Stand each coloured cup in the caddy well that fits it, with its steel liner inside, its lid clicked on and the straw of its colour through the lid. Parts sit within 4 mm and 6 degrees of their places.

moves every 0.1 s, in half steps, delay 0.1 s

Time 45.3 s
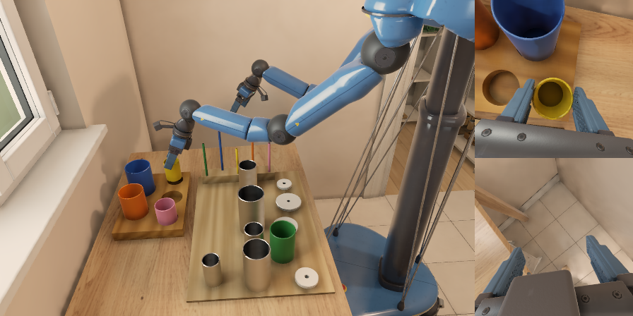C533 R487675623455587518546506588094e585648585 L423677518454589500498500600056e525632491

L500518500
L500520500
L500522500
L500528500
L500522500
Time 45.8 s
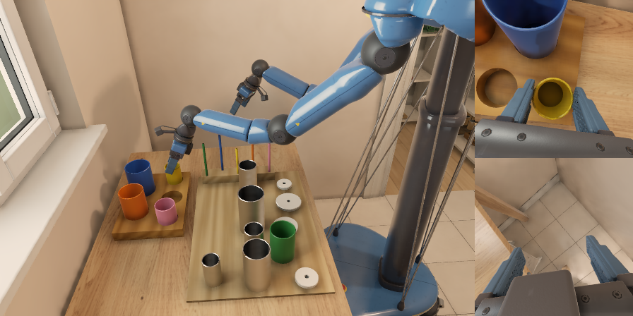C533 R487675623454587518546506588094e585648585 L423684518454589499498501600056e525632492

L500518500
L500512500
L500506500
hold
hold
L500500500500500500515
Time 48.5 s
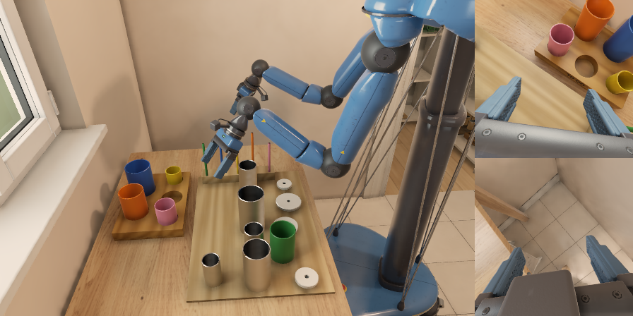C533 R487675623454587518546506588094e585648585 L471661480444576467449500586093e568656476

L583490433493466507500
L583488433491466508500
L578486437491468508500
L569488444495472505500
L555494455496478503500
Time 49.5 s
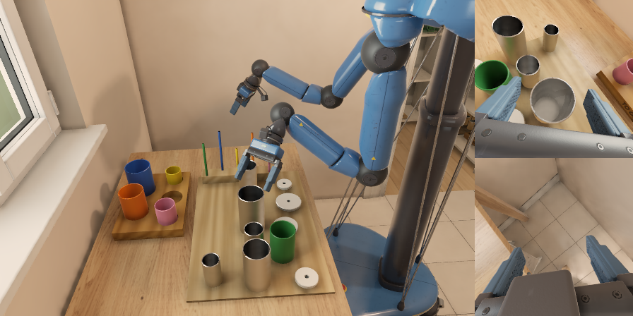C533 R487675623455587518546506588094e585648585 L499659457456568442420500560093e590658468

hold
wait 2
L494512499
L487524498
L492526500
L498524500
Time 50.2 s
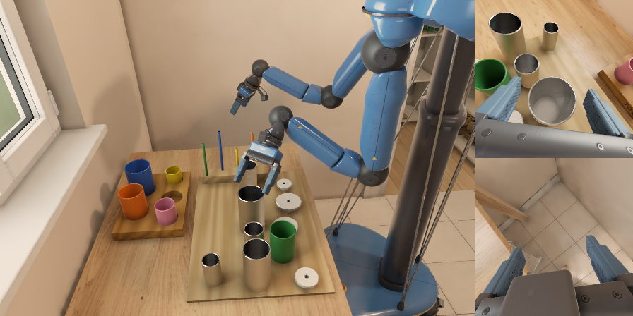C533 R487675623454587518546506588094e585648585 L497662457456568441420500560093e591658468

L500520500500500500500
L500518500500500500460
L500514502500500500460
L500508500500500500460
L500504500
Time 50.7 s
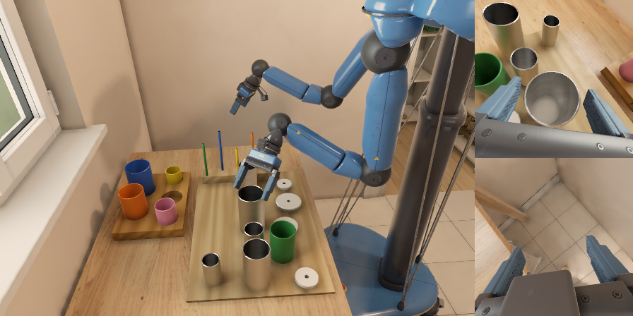C533 R487675623454587518546506588094e585648585 L497667457456568441420500560092e592657467

L502500500500500500460
L502500500500500500490
L500500500500500500490
L500500500500500500490
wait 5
L498488500
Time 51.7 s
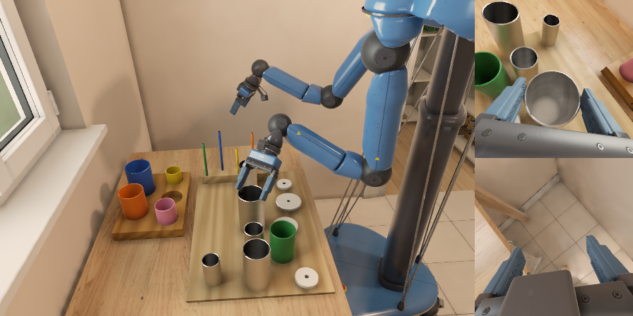C533 R487675623454587518546506588094e585648585 L497668457456568441420500560081e593657467

L493472503500502500500
L478458512500508500500
L459450522500512500500
L437450530500518500500
L416450538500522502500
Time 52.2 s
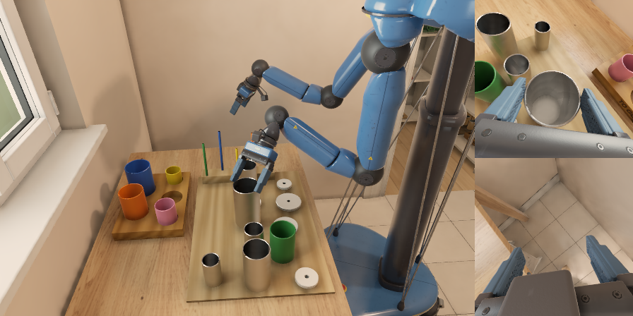C533 R487675623454587518546506588094e585648585 L492660459454568444423500564081e585658470

L409452544500524502500
L410452543500526502500
L412450543500526502500
L412450543500524500500
L410452543500524500500
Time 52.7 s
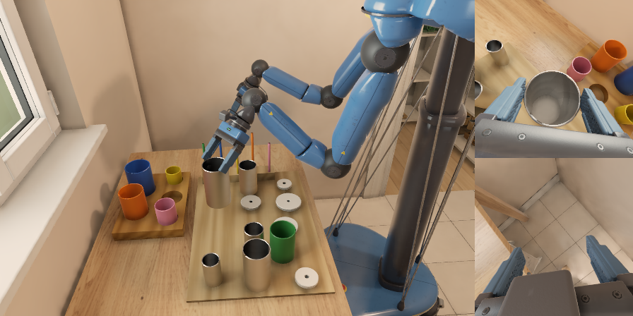C533 R487675623455587518546506588094e585648585 L465645472441568457441500581081e558653478

L410454543500524502500
L411456545500524502500
L409460546500524502500
L407466546498524502500
L407470546500522500500
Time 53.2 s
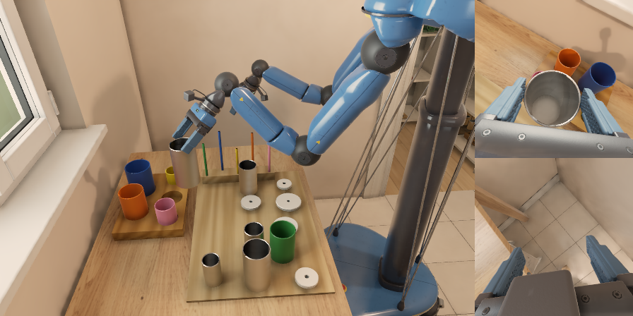C533 R487675623455587518546506588094e585648585 L442635483433568470459500591081e541645483

L407474546500520500500
L407478546500520502500
L405482546500520502500
L407484544500516502500
L418490540500514500500
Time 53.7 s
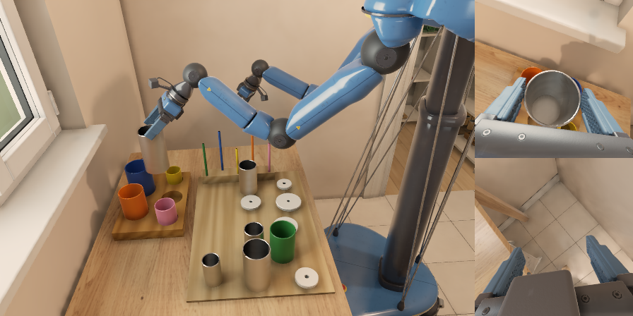C533 R487675623455587518546506588094e585648585 L415629496429568483477500597081e523631487

L433496533500512500500
L450502526502508502500
L465510519502504502500
L479514510500502500500
L493512505500502500500
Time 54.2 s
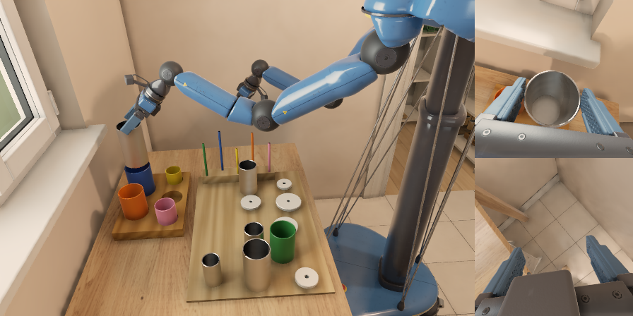C533 R487675623455587518546506588094e585648585 L397629505427568490487500599081e512616490

L500506502
hold
hold
L502506500
L502514500
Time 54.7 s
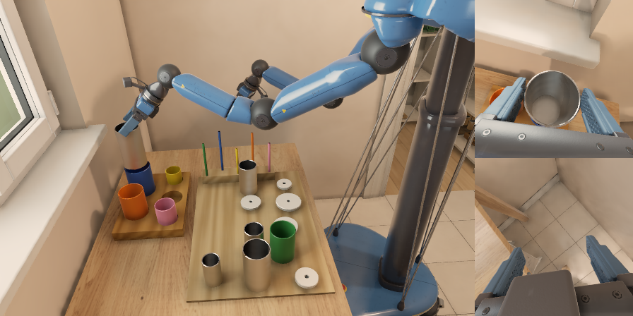C533 R487675623455587518546506588094e585648585 L396631505427568491487500599081e512617490

L502518500
L502516500
L502512500
L502508500
hold
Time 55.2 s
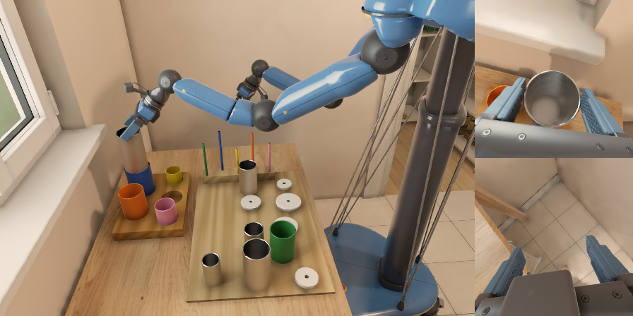C533 R487675623455587518546506588094e585648585 L396636505427568491487500599081e513618490

hold
hold
L500514500
L500532500
L502550500
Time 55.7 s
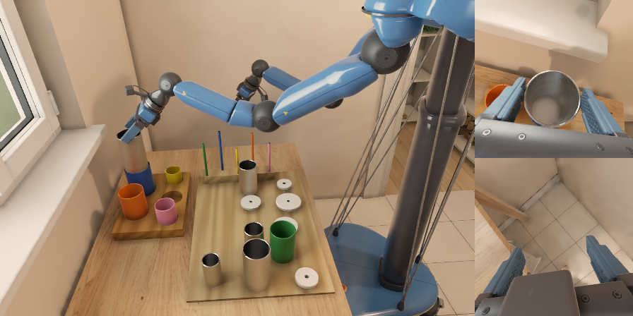C533 R487675623455587518546506588094e585648585 L396639505427568491487500599081e513619490

L502562500
L502574500
L500574502
L502566502
L502552500
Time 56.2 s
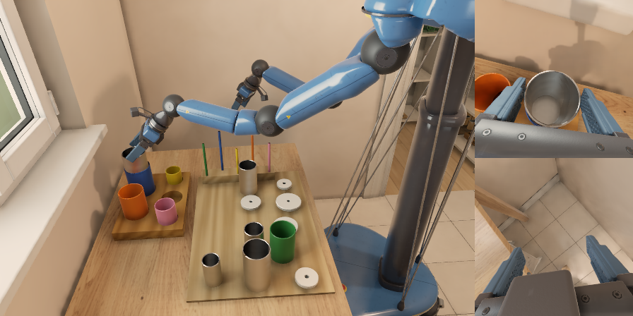C533 R487675623455587518546506588094e585648585 L396658505427568491487500599081e516622489

L502536500
L502524500500500500513
L502514500
L500506500
L500502500
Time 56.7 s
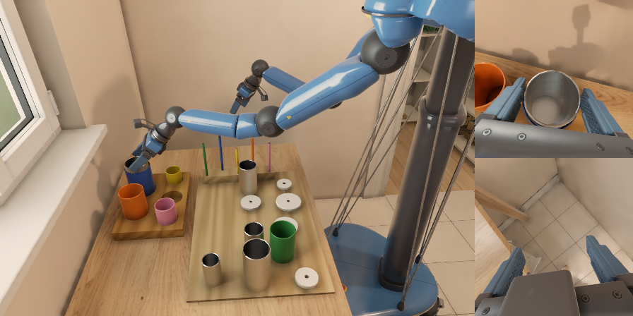C533 R487675623455587518546506588094e585648585 L396666505427568491487500599082e516623489

hold
hold
hold
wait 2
L502482500
L504464497
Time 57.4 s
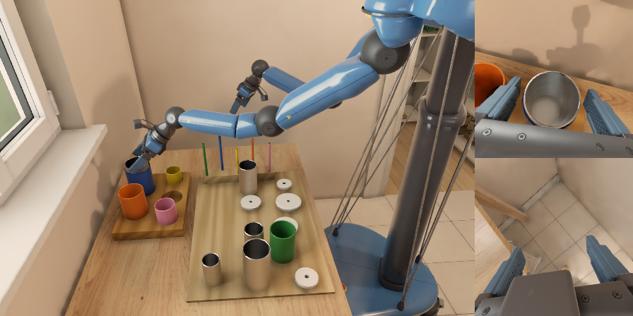C533 R487675623455587518546506588094e585648585 L396666505427568491487500599094e516622489

L520458488500500498500
L540466472499498496500
L563484456501496496500
L579502444501494494478
L586512439500494492500
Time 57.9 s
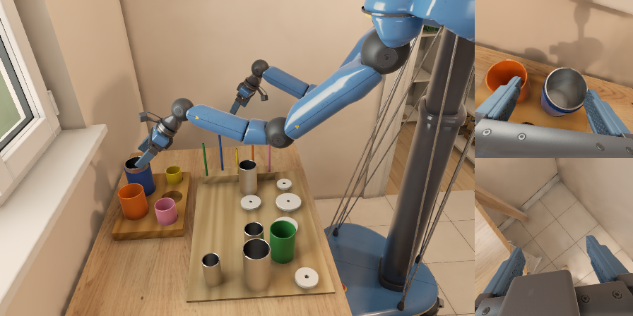C533 R487675623455587518546506588094e585648585 L407658498429570490485500599094e523631486

L586514437500494492500
L586516437500492492500
L583514435502492491500
L585510435502492489500
L585510435502490489500
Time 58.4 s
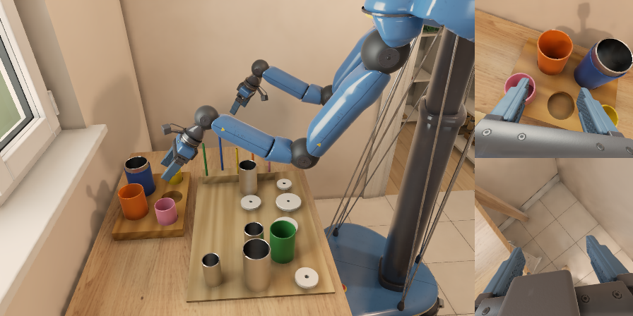C533 R487675623455587518546506588094e585648585 L430661481435575487479499598072e540646477

L585512433502490489500
L585512433502490487500
L585512435502488487500
L585512435502486489500
L585514435502486489500
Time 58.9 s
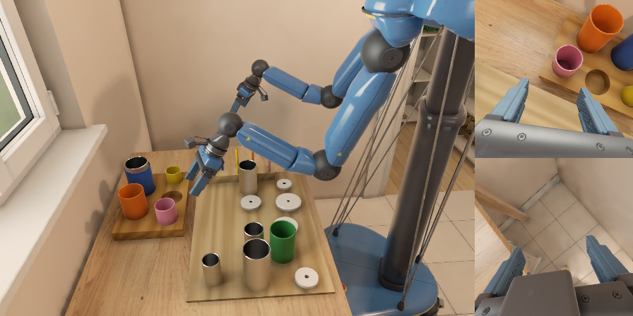C533 R487675623454587518546506588094e585648585 L454664463445581483470500595072e556653471

L585514435504486489500
L585512433504484489500
L585510433502482491500
L585506435502480491500
L585504435502478491500
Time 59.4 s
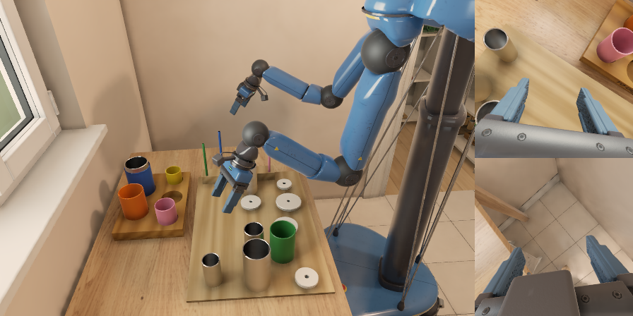C533 R487675623454587518546506588094e585648585 L478667445454586478456499590072e571657468

L577506443503480493500
L564508451501482496500
L548512462501484496500
L534514473501488496500
L519514484
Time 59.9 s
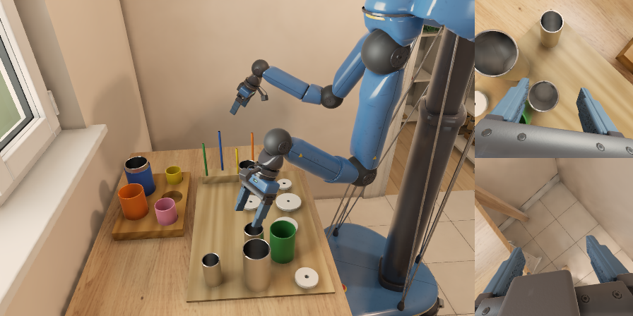C533 R487675623454587518546506588094e585648585 L495669432462589474442499581072e582658469

L509512492
L504508497500498500500
hold
hold
hold
L500512500
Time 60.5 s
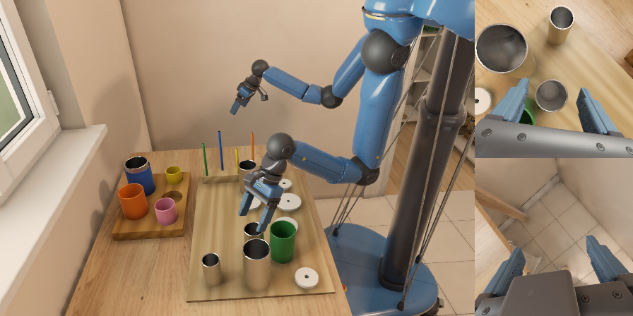C533 R487675623454587518546506588094e585648585 L497671430463589473440500580072e584658469

L500524500
L500526500
L500522500
L500520500
L500518500500500500460
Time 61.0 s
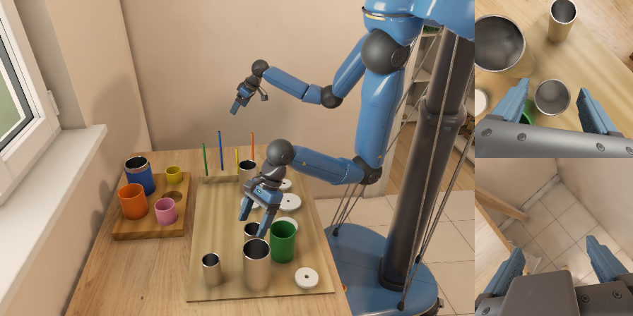C533 R487675623454587518546506588094e585648585 L497677430464589473440500580072e587658470

L500514500500500500460
L500508500498500500460
hold
hold
L500498500502500500460
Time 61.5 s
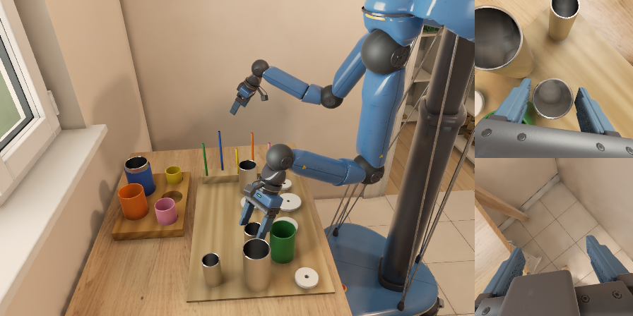C533 R487675623455587518546506588094e585648585 L497680430464589472440500580059e588658471

L500500500502500500490
L500500500500500500490
L500500500500500500490
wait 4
L498486500
L493470503500502500500
